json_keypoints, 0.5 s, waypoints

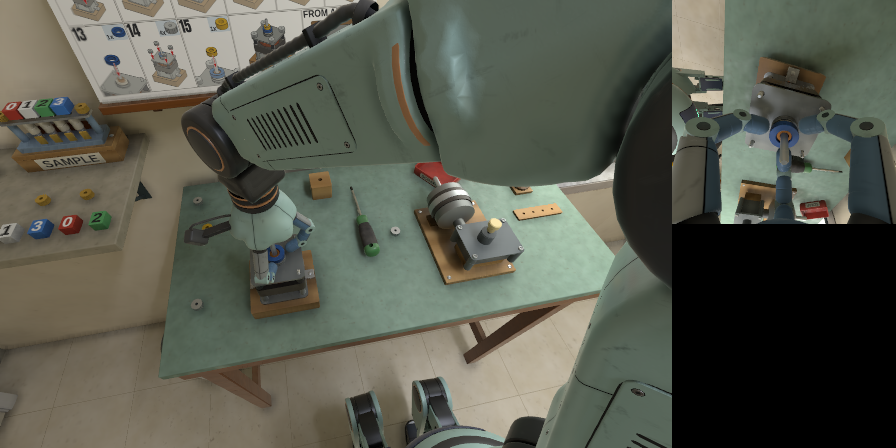R 329 243 121, 0 -1 -100, 96 -27 0, 37, tips 0 -26 133, 23 13 133, -23 13 133. Base. Camera 54 196 571, 57 -12 -81, -20 -98 0
{"arm": {"points": [329.2, 243.9, 241.2, 301.5, 250.7, 121.2, 356.0, 235.7, 121.1], "thumb": [0.0, -26.1, 132.8], "index": [22.7, 13.2, 132.8], "middle": [-23.0, 13.1, 132.7]}, "base": [0.0, 0.0, 0.000]}

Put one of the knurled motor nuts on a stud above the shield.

{"arm": {"points": [329.4, 244.7, 285.3, 301.4, 251.6, 165.4, 356.5, 236.4, 165.2], "thumb": [0.0, -26.3, 132.9], "index": [22.9, 13.5, 133.0], "middle": [-22.8, 13.2, 133.0]}}
